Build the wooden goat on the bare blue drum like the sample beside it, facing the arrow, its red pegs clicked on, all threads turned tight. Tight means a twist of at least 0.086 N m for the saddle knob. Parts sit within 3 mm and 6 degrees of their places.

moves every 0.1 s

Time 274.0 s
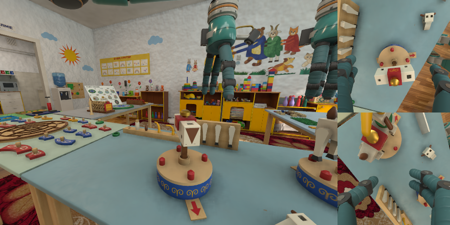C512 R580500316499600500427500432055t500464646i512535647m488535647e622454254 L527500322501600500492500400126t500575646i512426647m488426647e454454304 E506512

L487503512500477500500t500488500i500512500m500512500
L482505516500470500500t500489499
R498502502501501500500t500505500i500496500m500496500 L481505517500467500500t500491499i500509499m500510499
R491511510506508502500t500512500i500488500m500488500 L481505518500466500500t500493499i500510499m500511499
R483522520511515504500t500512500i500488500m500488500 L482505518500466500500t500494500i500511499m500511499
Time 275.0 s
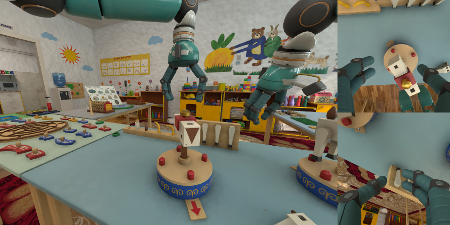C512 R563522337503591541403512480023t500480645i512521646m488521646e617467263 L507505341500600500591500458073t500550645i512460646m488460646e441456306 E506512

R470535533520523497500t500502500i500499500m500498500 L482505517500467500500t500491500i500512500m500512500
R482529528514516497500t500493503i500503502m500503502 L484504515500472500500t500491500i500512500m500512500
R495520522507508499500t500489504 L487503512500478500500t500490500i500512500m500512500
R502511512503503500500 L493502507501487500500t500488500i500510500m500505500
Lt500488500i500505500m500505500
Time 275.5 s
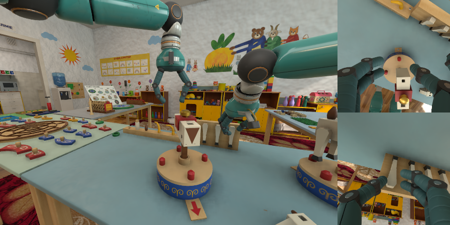C512 R555535350518581556402516508023t500479645i512520647m488519647e606479274 L500507348501600501600499504042t500536645i512476647m488476646e437457306 E506512

Rm500501500 Lt500488500i500503500m500503500
Lt500498500m500501500
R500500501 Lt500492498i500508498m500508498
Lt500496500i500501500m500501500
hold
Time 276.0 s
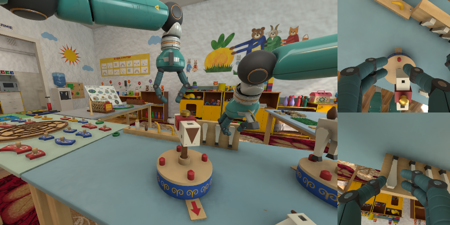C512 R555535350518581556402516508024t500479645i512520647m488520647e606479274 L500507348501600501600499504024t500524644i512482646m488482645e437457306 E506512

R500500501 Lt500500501i500499501m500499501
R502503505 Lt500490497i500508498m500508498
R504506509500501499500m500499500 Lt500499500i500499500m500499500
R505508510t500503499i500497499m500497499
R504508509t500503500i500497500m500496500
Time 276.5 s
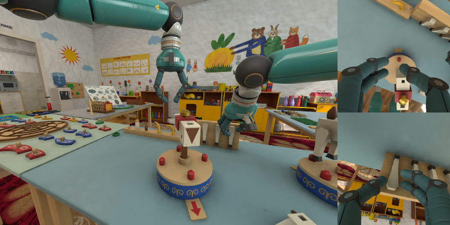C512 R557537354519581556402517509023t500479645i512520647m488520647e604480275 L500507348501600501600499504020t500520645i512482646m488482646e437457306 E506512

R502505505t500504500i500495500m500495500
Rt500504500m500496500
Rt500504500i500495500m500495500
Rt500499500i500495500m500499500
Ri500495500
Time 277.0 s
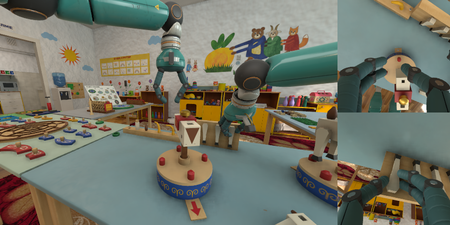C512 R557539355519580556402517509014t500483645i512513647m488516647e604481275 L500507348501600501600499504024t500522645i512480646m488480646e437457306 E506512

Ri500495500
Ri500495500
Ri500495500
Ri500495500
Rt500502499i500499499m500497499
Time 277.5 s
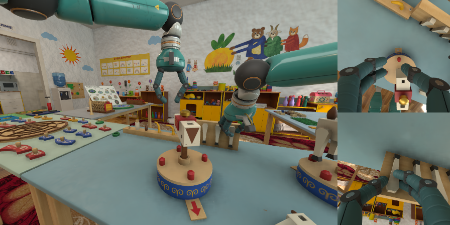C512 R557539355519581556402517509012t500481645i512506647m488516647e604481275 L500507348501600501600499504024t500522645i512480646m488480646e437457306 E506512

Rt500503499i500500499
R500500499t500504499i500500499m500496499
R496500491e503497498
R492499481500498500500t500502500m500496499e506496496
R489494477500490500500e513493491
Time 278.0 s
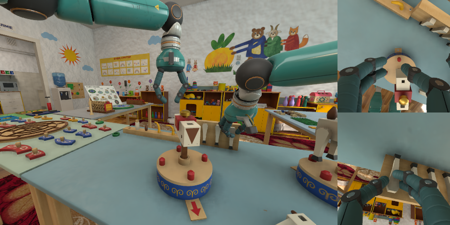C512 R556538351518580557402517508010t500483645i512506646m488515647e605480274 L500507348501600501600499504024t500522645i512480646m488480646e437457306 E506512

R489489478500481500500
R488482480500471501500
R488479482500464501500
R488478483500461500500t500503499i500499500m500496499
R486480483499460500500t500504499m500495499
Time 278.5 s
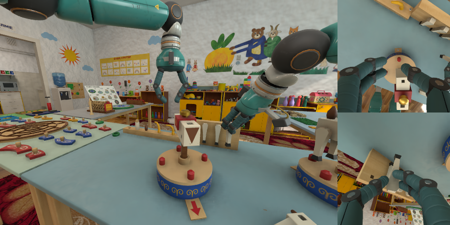C512 R548529340485580558413517454010t500483645i512506646m488515647e617471263 L500507348501600501600499504024t500522645i512480646m488480646e437457306 E506512

R484486482499460500500i500498499
R484493480500460500500t500505498m500494498
R482497478500460500500i500498499
R481499478500460500500m500493498
R480501478500460500500t500504499
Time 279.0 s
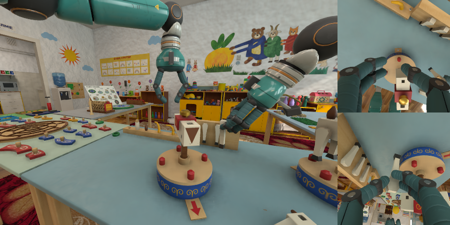C512 R538524328450580532468517407008t500484645i512504645m488515647e621467258 L500507348501600501600499504024t500522645i512480646m488480646e437457306 E506512

R479502478500460500500
R480503478500461500500e487511516
R480503479500463500500e484510519
R479502483500472500500e484509518
R480502488500482500500e486508515
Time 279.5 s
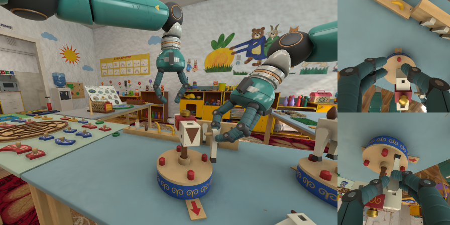C512 R526526316441580494533517407008t500484645i512503645m488515647e614473267 L500507348501600501600499504024t500522645i512480646m488480646e437457306 E506512

R488499495500491500500e492503508
hold
hold
hold
hold
hold
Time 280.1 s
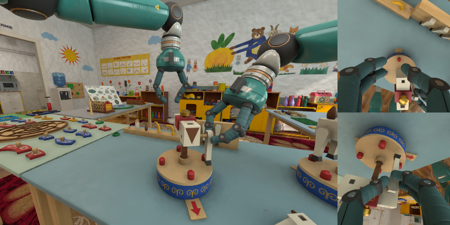C512 R523526314442580489540517410008t500484645i512503645m488515647e612474269 L500507348501600501600499504024t500522645i512480646m488480646e437457306 E506512

R499501500500498502500
R498501500499496503500
R496500499499496502500
R493500499
R492500499
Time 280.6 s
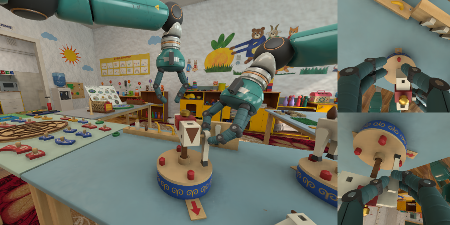C512 R521526314440579486544518412008t500484645i512503645m488515647e611476270 L500507348501600501600499504024t500522645i512480646m488480646e437457306 E506512

R492500499
R492500499
R492500499
R495500499
hold
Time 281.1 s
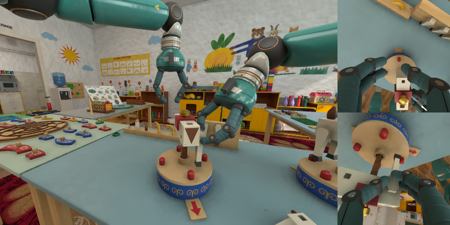C512 R517526313440579486544518412008t500484645i512503645m488515647e609476272 L500507348501600501600499504024t500522645i512480646m488480646e437457306 E506512

hold
Rt500503499m500495498
Rt500501500m500498499
Rt500499500i500501500m500501500
Rt500498500i500503500m500502500
Rt500496500i500504500m500503500
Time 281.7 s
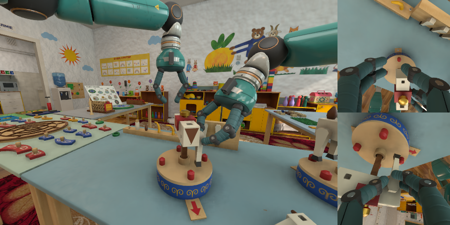C512 R518526313440579486544518412011t500482645i512505645m488517648e609476272 L500507348501600501600499504024t500522645i512480646m488480646e437457306 E506512

Rt500495500i500505500m500504500
Rt500495500i500512501
Ri500512501m500502499
Ri500510502
Rm500500499
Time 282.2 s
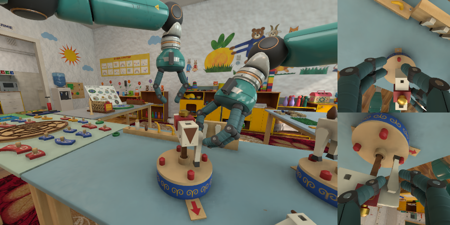C512 R518526313440579486544518412025t500477645i512518646m488520647e609476272 L500507348501600501600499504024t500522645i512480646m488480646e437457306 E506512

L502502501501500500500
L510512505508501498500
R501499500i500501500 L519523511516502496500
R509493501 L527533516524502493500
R518487502500501499500t500499500i500502500m500501500 L533540519528503491500
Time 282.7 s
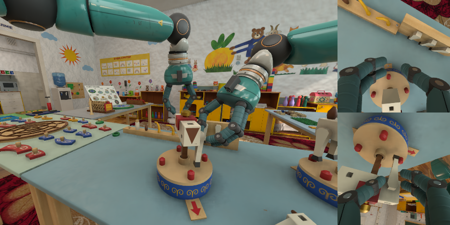C512 R520524314440579486543517412026t500477645i512519647m488520646e610475271 L509519354508595529600491500024t500522645i512480646m488480646e436462306 E506512

R522488498501507493500t500501500e513480489 L534541519528503491500
R523491494502513486500t500502500i500501500e513471488 L531537518525503492500
R523495490501520479500 L523529517517502494500
R522499487500525474500 L514520516508501497500
R521502486498526472500 L506511511503500499500
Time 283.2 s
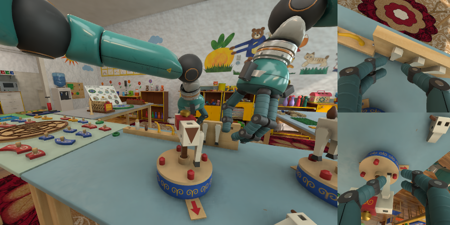C512 R534521309470595503516508402025t500478645i512520647m488521646e614461266 L522534364519581556598483492024t500522645i512480646m488480646e441474306 E506512

R520502488496525474500
R516501491495520479500
R512501493495515484500
R506501496497508491500
hold
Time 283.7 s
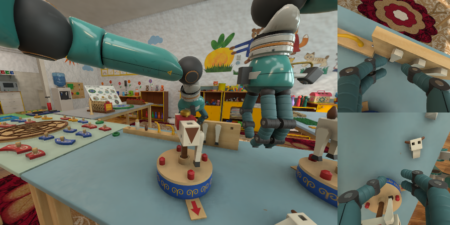C512 R541522305500600500489500401025t500478645i512520647m488521646e608455271 L522534365519580556598483492024t500522645i512480646m488480646e442474306 E506512

hold
R500500500
L500500501
L502503504
L504507508t500498500i500502500m500502500
L505508510m500501500
L504507509t500498500i500503500m500502500
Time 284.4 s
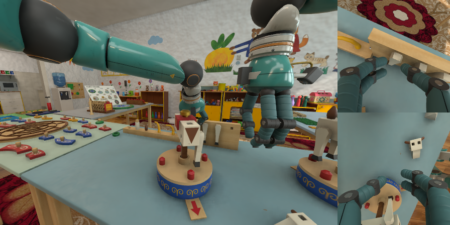C512 R541522305500600500489500401025t500478645i512520647m488521646e608455272 L524537368519580556598483492022t500520645i512481646m488481646e445476306 E506512

L502504505t500496500i500504500m500504500
Lt500496500i500504500
Lt500496500i500504500m500504500
Lt500501500i500499500m500504500
Lm500504500
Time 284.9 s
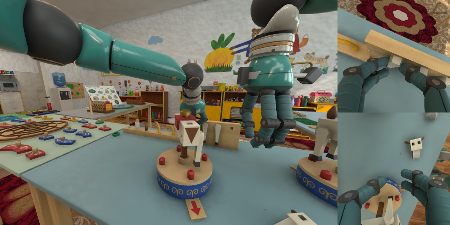C512 R541522305500600500489500401025t500478645i512520647m488521646e608455272 L524538369519580556598483492015t500517645i512484647m488485646e446477306 E506512

Lm500504501
Lm500504500
Lm500504500
Lm500505500
Lm500505500
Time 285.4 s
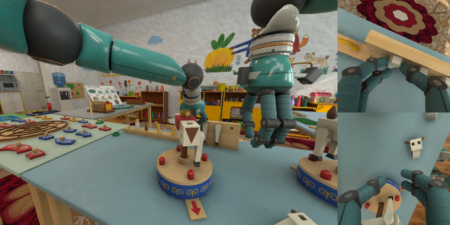C512 R541522305500600500489500401025t500478645i512520647m488521646e608455272 L524538369519580556598483492014t500519645i512483646m488491647e446477306 E506512

Lm500505500
Lt500498499i500502499m500501499
Lt500494498i500505499m500502498
Lt500496500i500504500m500501500
Lt500501500i500499500m500500501
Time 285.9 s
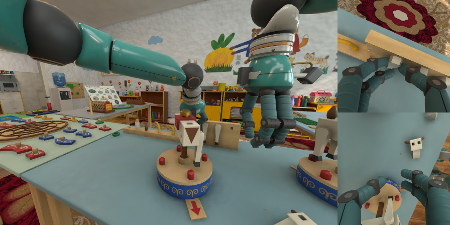C512 R541522305500600500489500401025t500478645i512520647m488521646e608455272 L524538369519580556598483492009t500516645i512484647m488495645e446477306 E506512

Lt500499500i500503499m500502500
Lt500497499
L499500499t500496499i500504499m500503499
L496500490t500496499i500504499m500503499
L491498481500501500500i500505499
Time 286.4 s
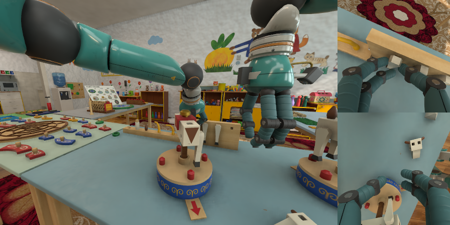C512 R541522305500600500489500401025t500478645i512520647m488521646e608455272 L523537367519580556598482492008t500516645i512483646m488497645e444476306 E506512

L484487479500507500500
L477473480500514500500i500506498
L468464480500521500500
L461461478499526500500t500496499m500501500e435470488
L458463474499528500500
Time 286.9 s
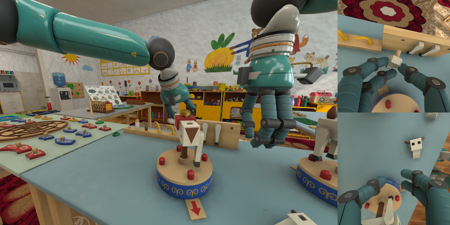C512 R541522305500600500489500401025t500478645i512520647m488521646e608455271 L509523356535580549592483464007t500516645i512484646m488499645e418466304 E506512

L458466469499528500500
L461476462499525500500
L466484456500522500500
L476498449500518500500
L487511445499514500500e474497480
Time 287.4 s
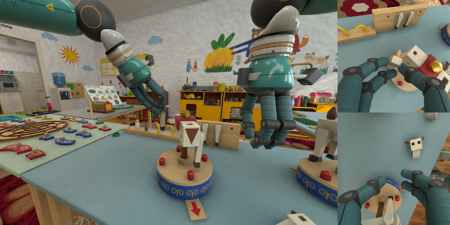C512 R541523305500600500489500401025t500478645i512520647m488521646e608456271 L490513333552580530568484428006t500516645i512484646m488499645e389458290 E506512

L498522447499517501500
L505528453499522501500
L512525467499520500500
L515517481499514500500
L510509491499507500500
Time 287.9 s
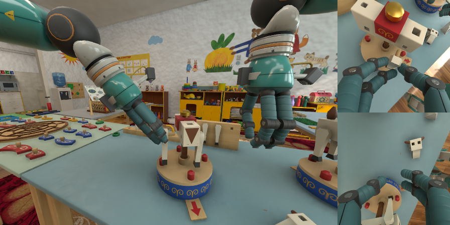C512 R541522305500600500489500401025t500478645i512520647m488521646e608455271 L493525311558581512541484410006t500516645i512484646m488499645e387463289 E506512

L504503497
hold
hold
L501500500500499499500
L503499500499498498500
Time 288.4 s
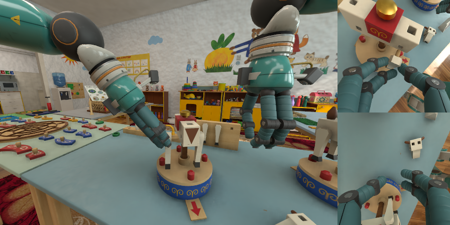C512 R541522305500600500489500401025t500478645i512520647m488521646e608455271 L495526310558581511540483410006t500516645i512484646m488499645e388464289 E506512

L506499500
L508500501500499499500
L509500501
L508500501
L508500501
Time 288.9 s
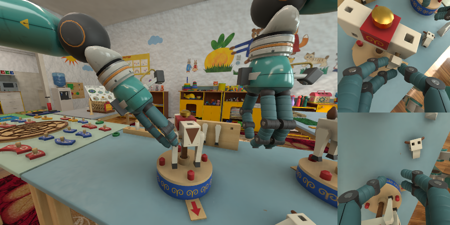C512 R541522305500600500489500401025t500478645i512520647m488521646e608455271 L499525310559580511541481411006t500516645i512484646m488499645e391465292 E506512

L508500501
hold
hold
L500500500
hold
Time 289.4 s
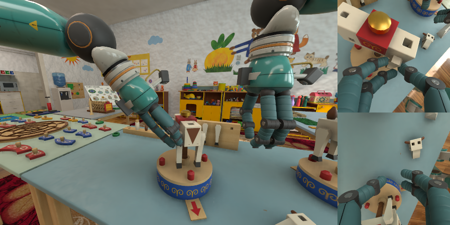C512 R541522305500600500489500401025t500478645i512520647m488521646e608455271 L501525311559580511541482411006t500516645i512484646m488499645e393466293 E506512

hold
hold
Lt500497499i500504499
Lt500499500i500502500
Lt500501500i500499500m500499500
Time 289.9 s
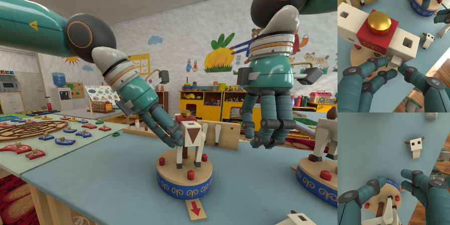C512 R541522305500600500489500401025t500478645i512520647m488521646e608455271 L501526311559580511541482411007t500516645i512483647m488499645e393466293 E506512

Lt500502500i500498500m500497500
Lt500504500i500497500m500496500
Lt500505500i500496500m500495500
Lt500505500m500485501
Li500499499m500485501
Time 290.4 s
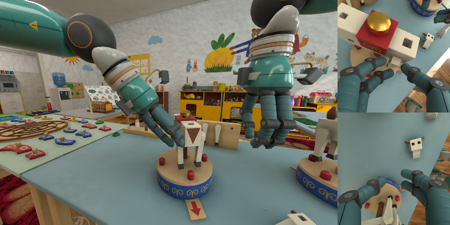C512 R541522305500600500489500401025t500478645i512520647m488521646e608455271 L501526311559580511541482411020t500522645i512479647m488490645e393466293 E506512

Lt500499500i500501499m500488501
Li500501500
L498499500
L491493499m500498500
L485485499t500501500e486485489
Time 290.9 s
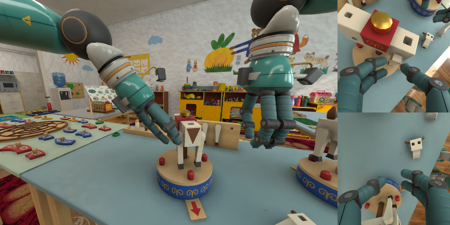C512 R541522305500600500489500401025t500478645i512520647m488521646e608455271 L498523310559580511542482411022t500520645i512480647m488481646e391465292 E506512

L490475504500496500500m500498500
L500468512500490499500
L513462521500485499500
L522459529501481499500
L529464535501479499500e534484519
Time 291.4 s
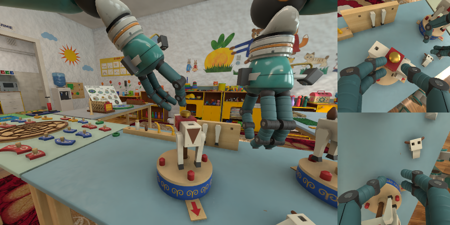C512 R541523305500600500489500401025t500478645i512520647m488521646e608456271 L503504321556578527562481424024t500521645i512480647m488480646e394456293 E506512

L533473539501479498500e542488521
L536487542502479498500e546495521
L536502543502478498500e550503520
L533521540502478499500e551513518
L529537535502478499500e548522515
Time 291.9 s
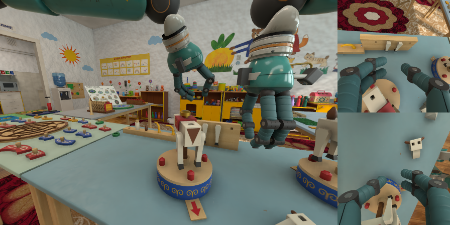C512 R541523305500600500489500401025t500478645i512520647m488521646e608456272 L522505344543576549587480455024t500521645i512480647m488480646e420455303 E506512

L524547528502479499500e545528511
L520552523503480499500e543532507
L517552520503481499500
L516548519502484499500
L513536518501490499500
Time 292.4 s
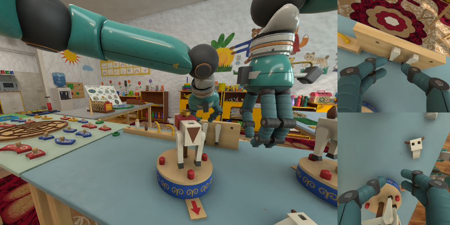C512 R546524308500600500490500400025t500478645i512520647m488521646e613457275 L536531359524574563597479487024t500521645i512480647m488480646e448472308 E506512

L509524516501495500500
L504513510
hold
L499501500
hold
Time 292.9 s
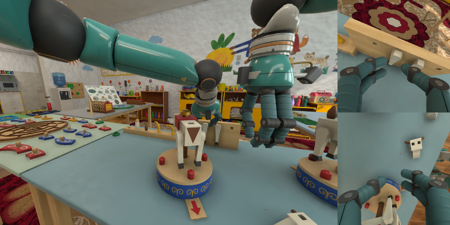C512 R546524307500600500490500400025t500478645i512520647m488521646e613457275 L538536363522573564597480489024t500521645i512480647m488480646e453477307 E506512

hold
hold
L502504504500499500500
L504508508t500498500i500502500m500502500
L505509510t500497499i500503499
L504508509t500497500i500503500
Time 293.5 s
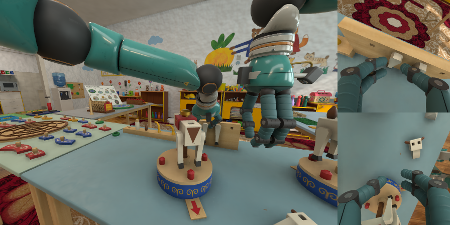C512 R546524307500600500490500400025t500478645i512520647m488521646e613457275 L539538365522573564597480490022t500520645i512481647m488481646e456479307 E506512

L502504505t500496500i500505500m500504500
hold
Lt500496500i500505500m500504500
Lt500501500i500500499m500504500
Li500500499m500504500
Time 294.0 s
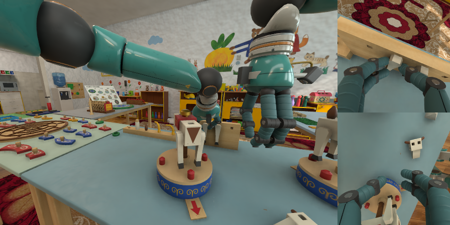C512 R546524307500600500490500400025t500478645i512520647m488521646e613457275 L540539367522573564597480490015t500517646i512484647m488485646e457480306 E506512

Lm500504500
Lm500504500
Lm500504500
Lm500504500
Lm500504500
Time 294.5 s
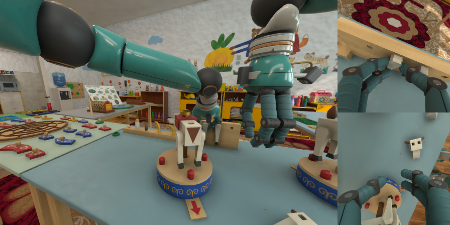C512 R546524307500600500490500400025t500478645i512520647m488521646e613457275 L540539367522573564597480490014t500518645i512484646m488491646e457480306 E506512

Lm500504500
Li500499500m500502500
Lt500496499i500502499m500501499
L499500499
L496500490
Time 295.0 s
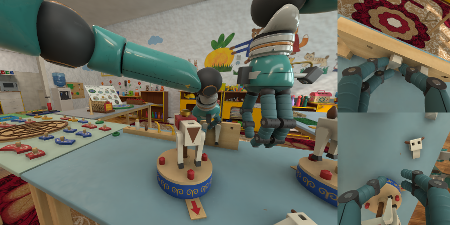C512 R546524307500600500490500400025t500478645i512520647m488521646e613457275 L540539367522573564597480490010t500517645i512484646m488494646e457480306 E506512

L493499482i500503500
L492487482500504500500t500499500
L490474486500510500500
L480464490499518500500
L468463493499526500500t500498499m500501500
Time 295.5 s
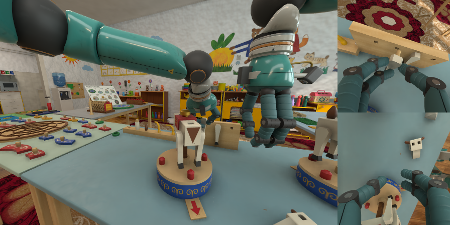C512 R546524307499600500490500400025t500478645i512520647m488521646e613457274 L534529358531573560595480476010t500517645i512484647m488494645e442473308 E506512

L456471494499531500500t500497499i500503499e431472492
L449483494499533501500t500496499i500504499m500502500e433473485
L451491494499530500500t500496499e444479482
L456495495499525499500i500505498
L458497492500521500500t500496499i500506498m500502500
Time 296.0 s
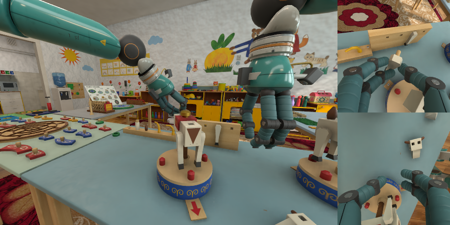C512 R541522305500600500489500401025t500478645i512520647m488521646e608455271 L505519352558574534568480429008t500516645i512484647m488496645e405460299 E506512

L457503483500517500500
L460510471500513500500
L474515460500512500500i500506498
L491515456500512500500
L505512466500509500500
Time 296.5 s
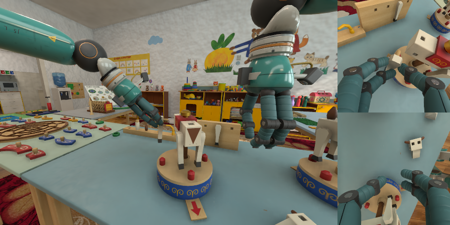C512 R541522305500600500489500401025t500478645i512520647m488521646e608455272 L489524335565574518547480414007t500516645i512484647m488497645e387463289 E506512

L511507480500505500500e504499503
L508504491499503501500
hold
L500499500
hold
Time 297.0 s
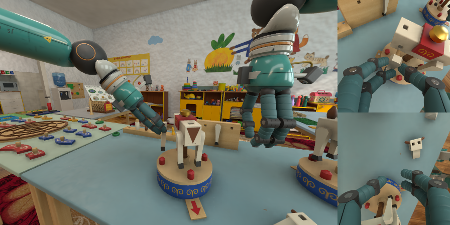C512 R546524307500600500490500400025t500478645i512520647m488521646e613457275 L496527331565574515543480412007t500516645i512484647m488497645e393464290 E506512

L501500500500499499500
L502501500500498495500
L502501499500497493500
L501500500500497495500
L501500500
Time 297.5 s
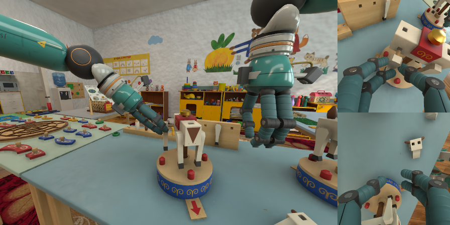C512 R546524307500600500490500400025t500478645i512520647m488521646e613457275 L497527331570569518545477414007t500516645i512484647m488497645e391465289 E506512

L504500500
L507500501
L508500502
L508500502
L508500501
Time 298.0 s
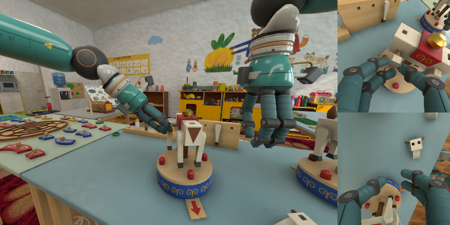C512 R546524307500600500490500400025t500478645i512520647m488521646e613457275 L500527332570569518545477414007t500516645i512484647m488497645e394466291 E506512

L508501501
hold
L501500500
hold
hold
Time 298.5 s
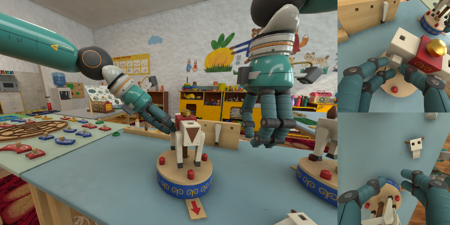C512 R546524307500600500490500400025t500478645i512520647m488521646e613457275 L502527332570569518545477414007t500516645i512484647m488497645e395466292 E506512

hold
R500503516502492494500e486498511 Lt500497499i500505499
R499506533504482488500e473498521 Lt500499500i500501500
R497508546507474483500e465499525 Lt500501500i500499500m500499500
R498510553510469481500 Lt500503500i500498500m500497500
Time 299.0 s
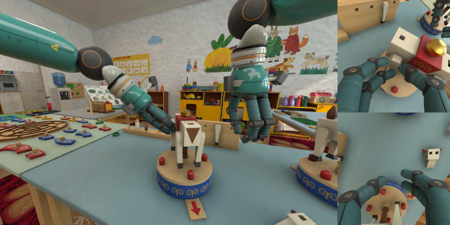C512 R541525318515599508514506401025t500479645i512520647m488521646e598455279 L498526330570569517544477413008t500516645i512483647m488497645e390465291 E506512

R499511557513468481500 Lt500504500i500497500m500496500
R500512556516468482500 L499499500t500505500i500496500m500494501
R500513553517468485500 L491493499t500505500m500487501
R501514548516472488500 L482487497i500500499m500487501
R503514537511482493500 L475489496t500499500
